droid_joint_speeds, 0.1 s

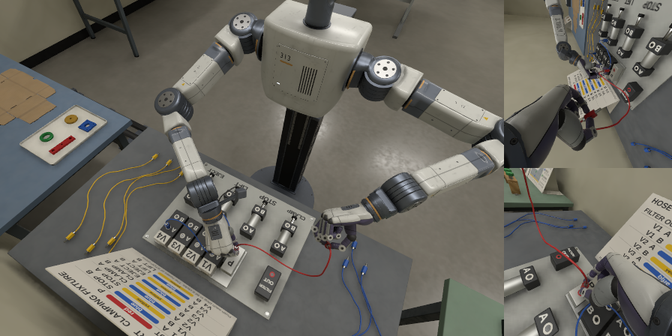R joints 65 18 -79 75 70 -45 25, 607 66 97, -19 29 -94, 82 58 1, 2, tips 15 34 124, 16 56 125, 7 45 63, -10 43 56, -22 42 51. L joints 65 83 -72 122 85 -28 -63, 533 287 255, 75 8 -66, -10 99 0, 3, tips 19 -33 107, 19 -57 107, 6 -45 62, -10 -43 56, -22 -42 51. Torso joints 764. Base. Camera 814 210 897, -51 -26 -82, -50 87 3

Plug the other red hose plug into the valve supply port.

[-0.06, -0.02, -0.01, -0.06, -0.02, 0.07, -0.05, 1.00, 0.000, 0.000, 0.000, 0.000, 0.000, 0.000, 0.000, 0.000, 0.000, 0.000, 0.000, 0.000, 0.000, 0.000, 0.000, 0.00, 0.00, 0.00, 0.00, 0.01, 0.00, -0.01, 1.00, 0.000, 0.000, 0.000, 0.000, 0.000, 0.000, 0.000, 0.000, 0.000, 0.000, 0.000, 0.000, 0.000, 0.000, 0.000, 0.000, 0.000, 0.000, 0.00]
